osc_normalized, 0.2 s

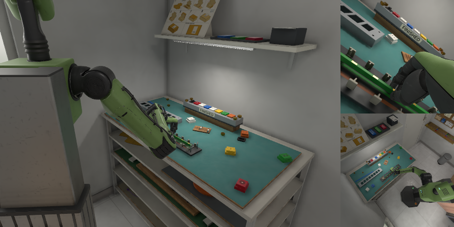R 462 -445 871, 8 -12 -99, 63 -76 15, 2, tips 15 38 124, 24 55 126, 6 54 126, -10 43 56. Base. Camera -664 -363 1483, 92 -6 -40, -6 -100 1

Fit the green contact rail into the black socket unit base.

[0.002, 0.013, -0.002, 0.006, 0.014, 0.001, 1.00, 0.000, 0.000, 0.000, 0.000, 0.000, 0.000, 0.000, 0.000, 0.000, 0.000, 0.000, 0.000, 0.000, 0.000, 0.000]
